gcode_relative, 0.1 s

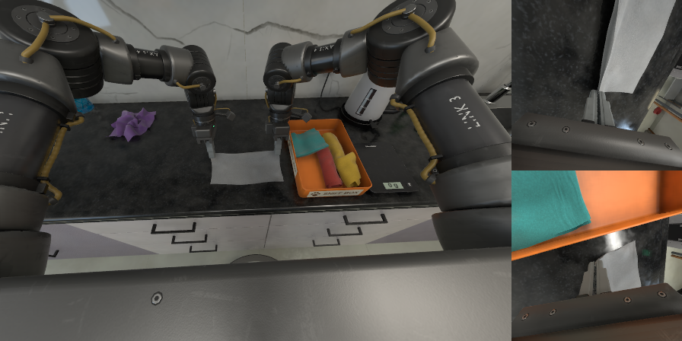R 527 -106 40, -29 0 -96, -96 0 29, 2. L 528 135 38, -30 0 -95, -95 0 30, 2. Base. Head -3 56. Camera 121 -4 522, 56 -3 -83, -5 -100 0

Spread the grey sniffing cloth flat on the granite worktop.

T1 G91 G1 X3.0 Y0.3 Z-3.9 A0.0 B-0.4 C0.0 S0.4
T2 G91 G1 X2.5 Y-0.6 Z-3.6 A0.0 B0.0 C0.0 S0.3
